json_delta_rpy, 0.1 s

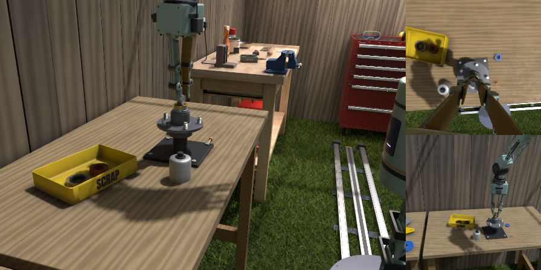R 769 258 195, 0 0 -100, -23 -97 0, 29. Base. Camera 423 1234 460, 25 -90 -36, -96 -28 3

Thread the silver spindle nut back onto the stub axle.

{"arm": {"position": {"x": -0.1, "y": -0.1, "z": -0.6}, "grip": 0.00}}
